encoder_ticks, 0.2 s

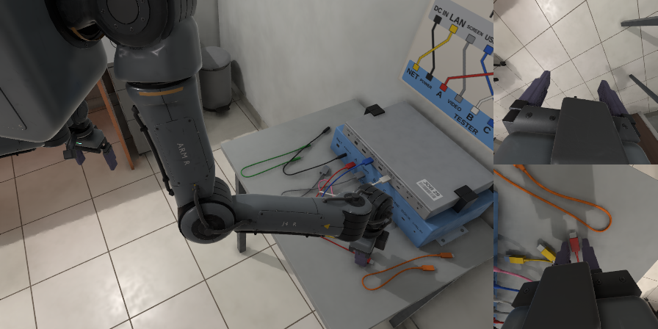R joints -16 7 69 80 -28 -70 72, 82 -668 798, -7 -18 -98, -93 37 0, 26. L joints -23 13 -37 110 37 -82 2, 220 120 820, 0 0 -100, 0 -100 0, 94. Torso joints 576. Base. Camera -342 -443 1604, 63 12 -77, 19 -98 1
1869,2125,2832,2963,1730,1246,2869,26,1782,2191,1623,3295,2467,1114,2075,94,576,0,0,2048

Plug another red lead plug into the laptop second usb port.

1867,2125,2828,2958,1735,1255,2868,26,1782,2191,1623,3295,2467,1114,2075,94,576,0,0,2048
